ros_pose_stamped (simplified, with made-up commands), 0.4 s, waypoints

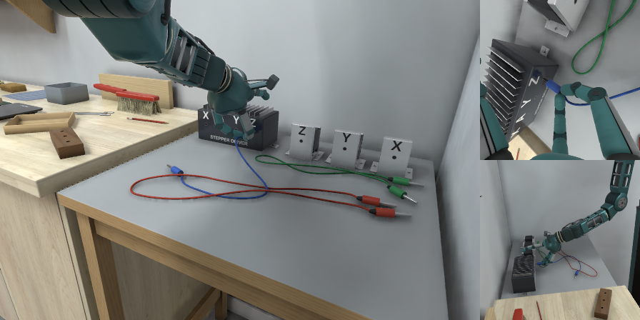R 529 55 55, 48 -9 -87, -86 15 -49, 75, tips 0 -116 131, 9 5 149, -9 5 149. Base. Camera -91 -218 271, 84 38 -39, 42 -91 1
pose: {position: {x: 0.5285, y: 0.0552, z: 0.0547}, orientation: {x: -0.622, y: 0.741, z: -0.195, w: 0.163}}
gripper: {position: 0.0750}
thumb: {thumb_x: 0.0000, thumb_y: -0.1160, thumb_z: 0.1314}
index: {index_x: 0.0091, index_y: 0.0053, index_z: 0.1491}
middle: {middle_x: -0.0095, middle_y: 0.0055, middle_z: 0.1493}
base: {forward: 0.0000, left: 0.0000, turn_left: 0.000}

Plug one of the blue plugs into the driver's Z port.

pose: {position: {x: 0.5461, y: 0.0536, z: 0.0554}, orientation: {x: -0.621, y: 0.741, z: -0.195, w: 0.163}}
gripper: {position: 0.0595}
thumb: {thumb_x: 0.0000, thumb_y: -0.1163, thumb_z: 0.1308}
index: {index_x: 0.0017, index_y: 0.0010, index_z: 0.1447}
middle: {middle_x: -0.0044, middle_y: 0.0004, middle_z: 0.1460}
